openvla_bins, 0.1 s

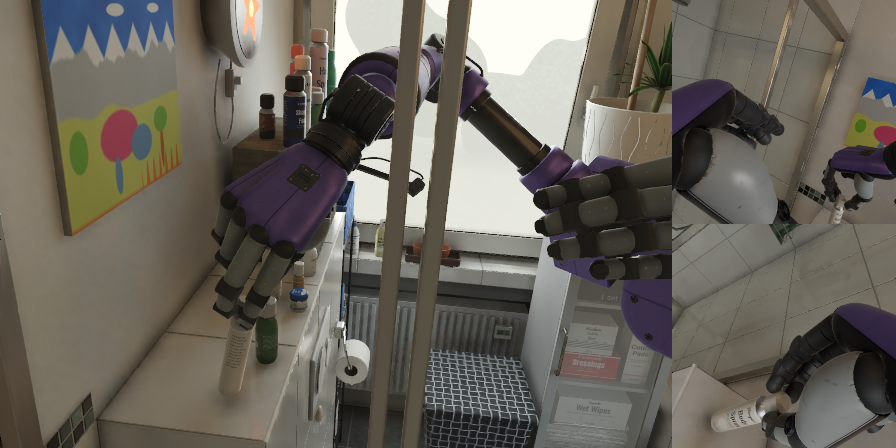R -128 116 837, -47 80 38, -33 24 -91, 24, tips 26 58 217, 42 108 219, 11 109 219, -17 75 98, -39 73 89. L 295 -7 690, -82 23 53, 57 13 81, 168, tips 26 18 216, 37 -182 218, 7 -183 219, -22 -184 213, -49 -181 180. Camera 597, 4 -93 -36

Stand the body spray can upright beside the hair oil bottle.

128 129 128 127 129 124 14 128 128 128 128 128 128 128 128 128 128 128 128 128 128 128 128 128 128 128 128 128 255 128 128 128 128 128 128 128 128 128 128 128 128 128 128 128
